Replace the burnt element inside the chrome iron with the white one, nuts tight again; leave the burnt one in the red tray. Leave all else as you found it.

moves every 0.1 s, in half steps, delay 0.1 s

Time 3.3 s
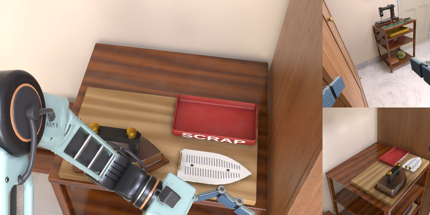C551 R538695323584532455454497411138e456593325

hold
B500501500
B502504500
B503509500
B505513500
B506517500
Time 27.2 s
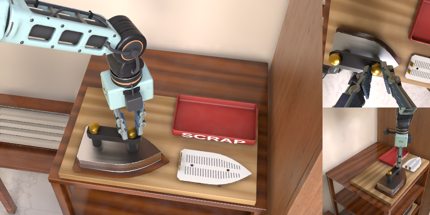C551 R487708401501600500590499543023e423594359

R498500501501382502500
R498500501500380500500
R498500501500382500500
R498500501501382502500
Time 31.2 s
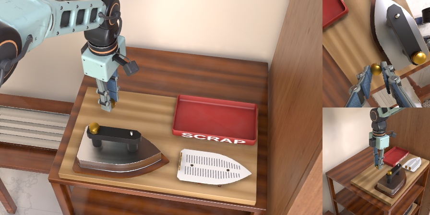C551 R472712427499600500448500415023e442599357

R462540563501610497500
R464542562502608499500
R468544556502604499500
R472548550500600500500
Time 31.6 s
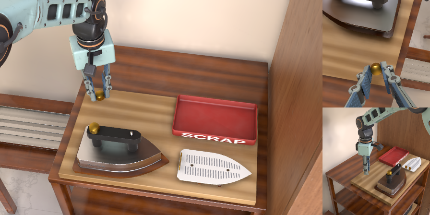C551 R464721441500600500402500481023e434608371

R480542535502578499500
R489532520502554499500
R497516508503528501500
R498504501
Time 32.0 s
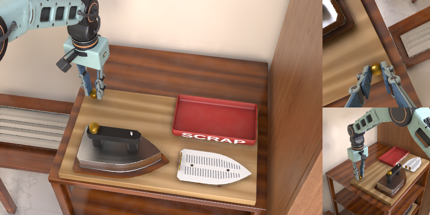C551 R459730449501600500408501540023e428616380

hold
hold
R500510500
R500520500
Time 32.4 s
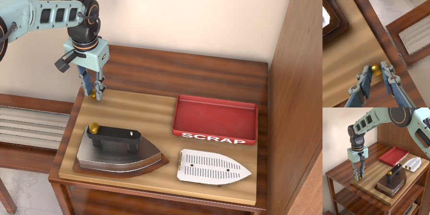C551 R459731449500600501410500543023e428616380

R500520500
R500514500500500500518
R500508500
hold
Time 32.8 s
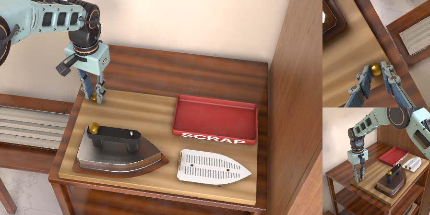C551 R459734449500600501410500543025e429618381

hold
hold
hold
R500478500500502500500
R499456498500510500500
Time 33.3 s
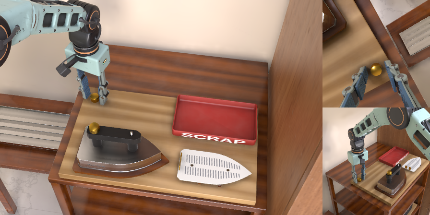C551 R459735449500600501410500543042e429619381

R501446493500544500500
R502448484498580501500
R504450474498600501500
R505452463498610501500
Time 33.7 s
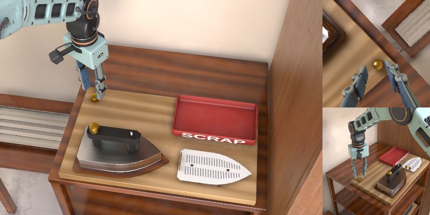C551 R459724448500600501428500570042e425613378

R506456458499610498500
R506458454499610498503
R507462451498610501500
R507464447498614501500
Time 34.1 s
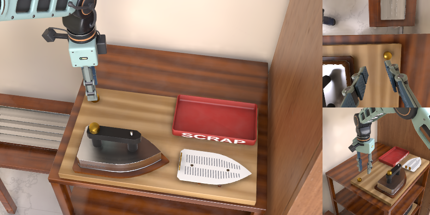C551 R460714439501600501503499600043e418604372

R507466447498610501500
R507466447499612498500
R507468447497612499500
R507470447498612501500
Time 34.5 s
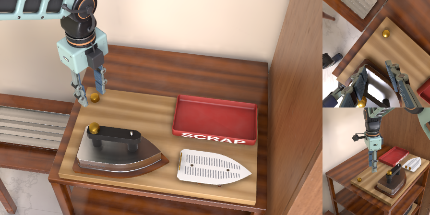C551 R462707427501600501578499563045e411597366

R509470446500610500500
R506470445500612500500
R506472443497612499500
R507478447497602499500
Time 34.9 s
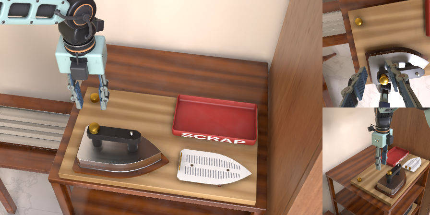C551 R463700415500600501598500482045e404592360

R506490460498582501500e470502500
R503500472498558501500e466514517
R501504487497530499500e477514517
Re492506508
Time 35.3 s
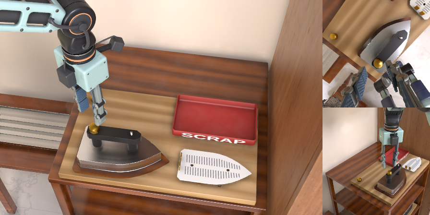C551 R464697405500600500569500427045e398592360

R502500499500500500500
hold
R500504500500500500497
R502518499500506500500e491516519
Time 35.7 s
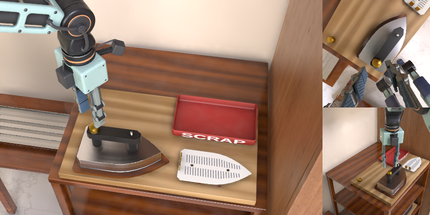C551 R465697405501600500566500424045e397593360

R502536499500512500495e483530536
R500544500500512500500e483536540
R502542499500512500500e484536538
R500532500e492524526
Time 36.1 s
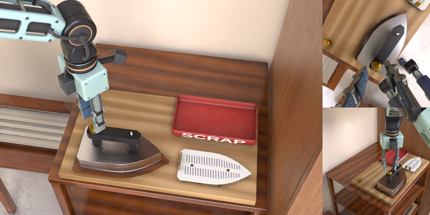C551 R465704405500600500560500420040e394598366

R500520500e499512512
R499510498
hold
hold
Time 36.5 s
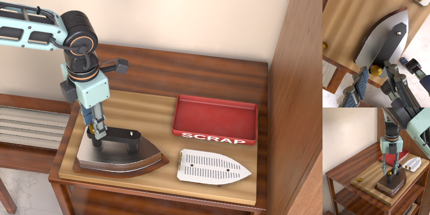C551 R465709405500600500558500418040e393601370

R500498500500500500473
hold
R500500500
hold
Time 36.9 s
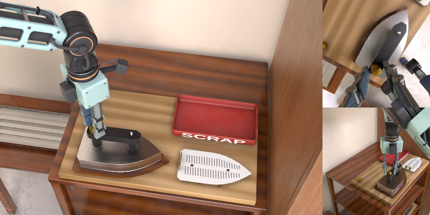C551 R465709405500600500558500418028e393601370

hold
hold
hold
hold
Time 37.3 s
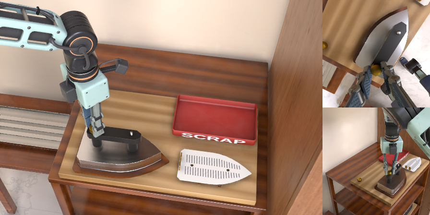C551 R465709405500600500558500418024e393601370

R500500500500450500500
R500500500500402500500
R500500500500384500500
R500500500500382500500
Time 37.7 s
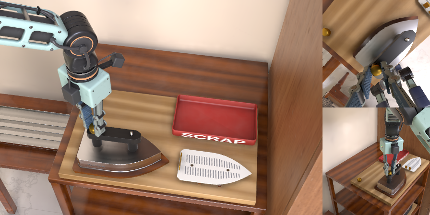C551 R465709405500600500583500444024e396598367

R501500502498384501500
R501500502498384501500
R500500500501382502500
R500500500501382502500
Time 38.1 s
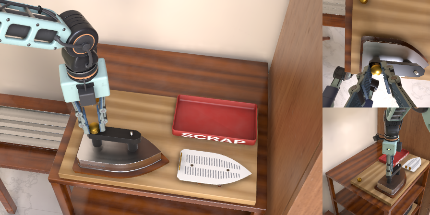C551 R465709405501600499596500530024e403593361

R501500502501382502500
R501500502499384503500
R501500502499382503500
R501500502499384503500e525494487
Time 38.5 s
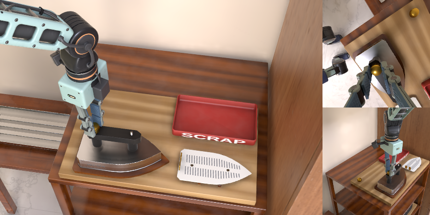C551 R465709405501600500526500597024e412589355

R501500502501382502500
R501500502500382500500
R501500502500382500500
R501500502500384500500
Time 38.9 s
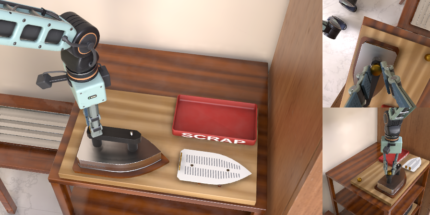C551 R465709404500600500450500587024e416588352

R501500502500384500500
R501500502500382500500
R501500502500382500500
R501500502500382500500
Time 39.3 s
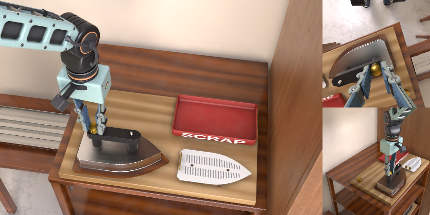C551 R465708404500600500401500516024e421587348

R501500502500384500500
R501500502500382500507e515500494
R501500502500382500500
R501500502500384500500
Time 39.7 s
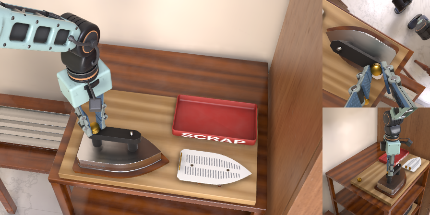C551 R465708404500600500426500433024e426586346

R501500502500382500500
R501500502500384500500
R501500502500382500500
R501500502500382500500
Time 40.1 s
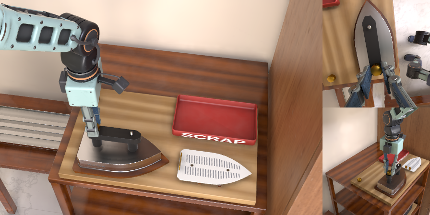C551 R465708404501600500505500400024e430586343

R501500502500382500500
R501500502500400500538
R501500502500484500500
R501500502500570500500
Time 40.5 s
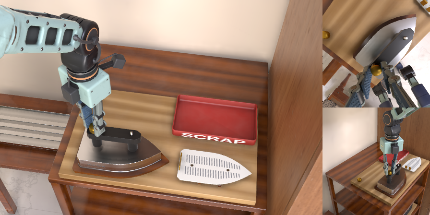C551 R465708405501600500578499438025e435587341

R497502499500610500500
R499500498500618500500
R500500500500616500500
R500500500500616500500
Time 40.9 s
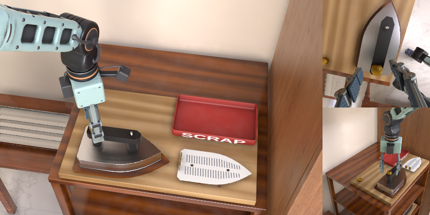C551 R465708405501600500511500401063e430586343

R500500500500618500500
R500500500500620500500
R500500500500618500500
R499500498500616500500
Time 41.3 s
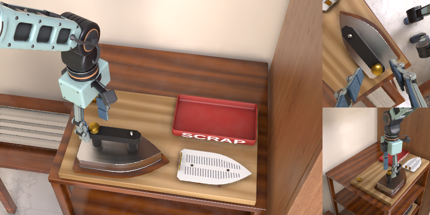C551 R465708405500600500437500423062e427586345

R499500498500618500500
R500500500500616500500
R500502500500618500500
R500502500500614500500
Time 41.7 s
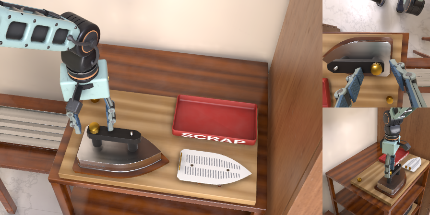C551 R465708405500600500400500501062e423586348

R500500500500618500500
R500500500500618500500e473506518
R500500500500618500500
R500500500500618500500
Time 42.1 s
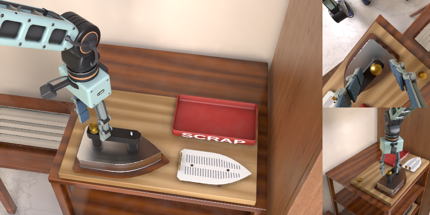C551 R465708405500600500437500578062e418587351

R500500500500618500500
R500500500500616500500
R500500500500616500500
R500500500500618500500
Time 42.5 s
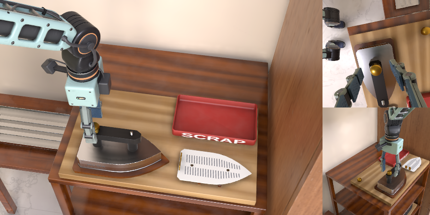C551 R465708405500600500532500595062e412589355

R500502500500618500500
R500502500499618498500e464516527
R500500500499618498500
R498500501500616500500
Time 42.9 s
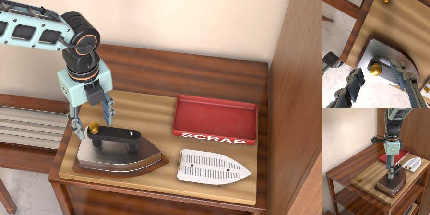C551 R465709404500600500590500544062e406591359

R502500499500618500500
R500502500500618500460
R500500500500616500460
R499500498500608500460e460534533
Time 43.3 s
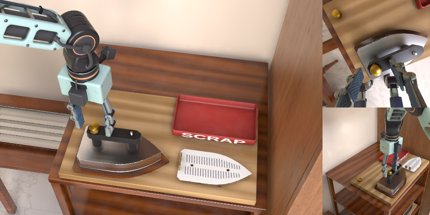C551 R465709405500600500591500458062e399596365

R500500500500566500460
R498502501499520498469
R502500499
R500500500500500500500
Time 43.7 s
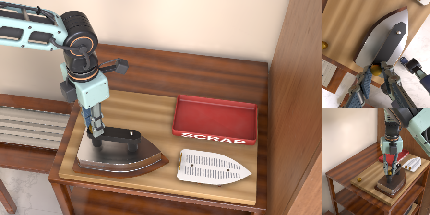C551 R465709404500600500558500418024e394600369

hold
hold
R500500500500450500500
R500500500500400500500
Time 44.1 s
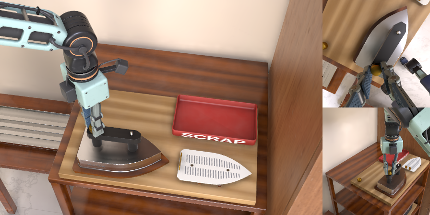C551 R465709404500600500557500418023e394600369

R500500500500384500500
R500500500498384501500
R500500500498382501500
R500500500501384502500
